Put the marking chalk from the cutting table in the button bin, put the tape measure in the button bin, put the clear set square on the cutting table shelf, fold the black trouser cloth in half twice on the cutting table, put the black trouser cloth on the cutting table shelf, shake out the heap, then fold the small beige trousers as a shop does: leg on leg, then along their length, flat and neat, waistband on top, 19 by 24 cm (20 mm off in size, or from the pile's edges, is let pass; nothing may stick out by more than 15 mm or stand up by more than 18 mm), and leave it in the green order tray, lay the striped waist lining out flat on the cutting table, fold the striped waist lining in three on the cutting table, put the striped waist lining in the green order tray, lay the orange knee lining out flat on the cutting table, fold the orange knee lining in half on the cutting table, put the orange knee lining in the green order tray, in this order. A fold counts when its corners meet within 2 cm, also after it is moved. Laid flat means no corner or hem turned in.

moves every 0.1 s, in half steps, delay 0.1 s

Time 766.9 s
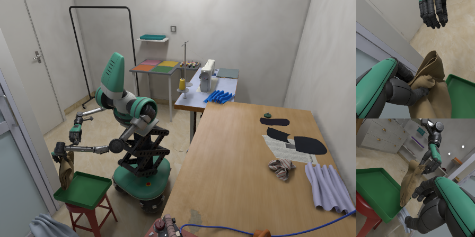C530 R301754598504590457509456410042t515519624i521575626m504575625r488576622l472578609e352723700 L301748537493600507565509425002t528465625i518444627m505452626r488456620l472451609e398712530

L498502498500516498500
L500500498500516498500
L500502500498516498500e482476504
L498500500498516500500
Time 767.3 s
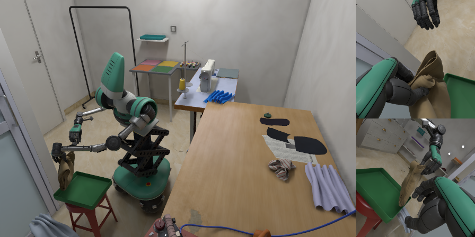C530 R301754598504590457509456410042t515519624i521575626m504575625r488576622l472578609e352723700 L300748537495600507556508418002t529465625i518444627m505452626r488456620l472451609e394707530

L498500498498516500500
L498500500500514498500e479472510
L500500500500512498500
L500500500500508500500
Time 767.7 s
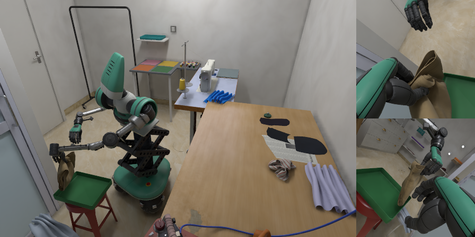C530 R301754598504590457509456410042t515519624i521575626m504575625r488576622l472578609e352723700 L300749537496600506548507412002t529465625i518444627m505452625r488456620l472451609e390702532

L500498500500504500500
L500498500
hold
hold
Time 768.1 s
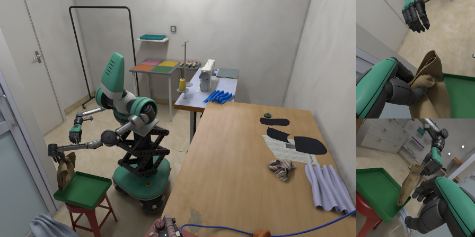C530 R301754598504590457509456410042t515519624i521575626m504575625r488576622l472578609e352723700 L300749537497600506543507410001t529465625i518444627m505452625r488456620l472451609e388700533

hold
hold
hold
hold
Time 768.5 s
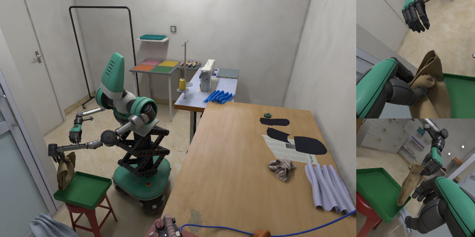C530 R301754598504590457509456410042t515519624i521575626m504575625r488576622l472578609e352723700 L300749537497600506544507410001t529465625i518444627m505452625r488456620l472451609e388700533

hold
hold
hold
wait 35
L502506500e500494498
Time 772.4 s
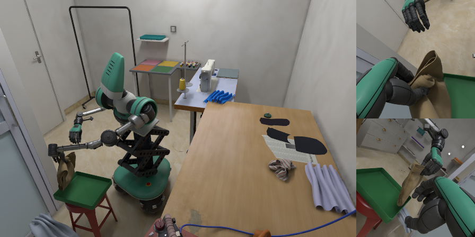C530 R301754598504590457509456410042t515519624i521575626m504575625r488576622l472578609e352723700 L300749537497600506544507410001t529465625i518444627m505452625r488456620l472451609e388700533

L502518500e500494500
L502530500e498498502
L502538500e497502506
L504540500498502500500e495502509
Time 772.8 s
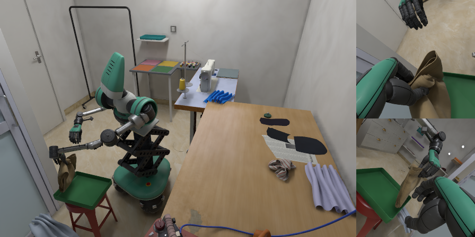C530 R301754598504590457509456410042t515519624i521575626m504575625r488576622l472578609e352723700 L300754537497600506544507410001t529465625i518444627m505452625r488456620l472451609e388699533

L504540500e493502511
L506540499500500500500e497506506
L508538497502498502500e502510502
L510530497502498502500e508512497
